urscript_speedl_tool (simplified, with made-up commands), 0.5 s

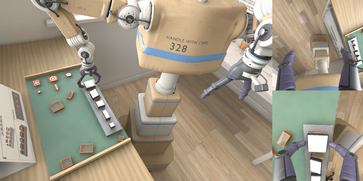R -166 717 663, 0 100 0, 85 0 52, 61, tips 0 -40 140, 0 38 142. L 362 381 362, 0 100 0, -100 0 -10, 126, tips 0 75 146, 0 -74 147. Base. Camera 767, 11 74 67, 99 -15 0

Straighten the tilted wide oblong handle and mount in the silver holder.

right: speedl(in_tool([-0.100, -0.003, -0.024, -0.30, -0.02, 0.00]), a=5)
right: rq_move(142)
right: set_thumb([0.000, 0.014, -0.010])
right: set_index([0.000, -0.010, -0.003])
left: speedl(in_tool([0.000, 0.000, 0.000, 0.00, 0.00, 0.00]), a=5)
left: rq_move(0)
left: set_thumb([0.000, 0.000, 0.000])
left: set_index([0.000, 0.000, 0.000])
set_base([0.000, 0.000, 0.000])
